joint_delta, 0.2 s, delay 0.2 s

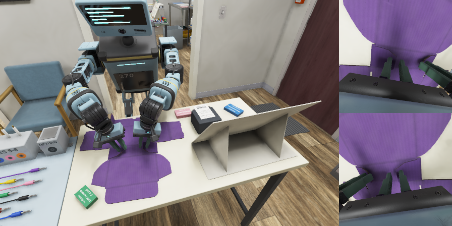R joints 121 7 -85 40 99 -84 32, 684 -61 33, 1 27 -96, 1 -96 -27, 20. L joints 122 1 -90 33 -77 83 -149, 685 38 31, 0 -26 -97, 0 -97 26, 20. Torso joints 342. Base. Camera 1202 92 618, -77 10 -62, 15 99 -2

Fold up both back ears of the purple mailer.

R543608508670495440574500 L571617459695529532584500 T501 B500500500
